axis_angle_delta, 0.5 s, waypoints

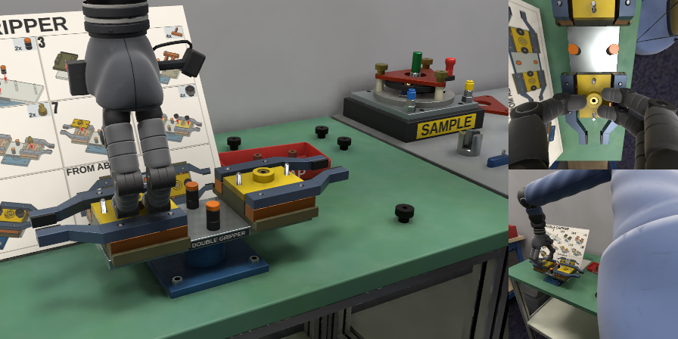R 667 194 99, 0 -1 -100, -93 36 0, 18, tips 0 -21 158, 15 21 160, -15 17 159. Camera 179 495 362, 66 -65 -38, -70 -71 0

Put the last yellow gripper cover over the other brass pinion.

position: -0.1 0.0 0.8; rotation: 0.61 0.78 -0.17 0.1; gripper: 2.2; thumb: 0.0 -0.2 0.0; index: 0.0 0.1 0.0; middle: 0.0 0.3 0.0
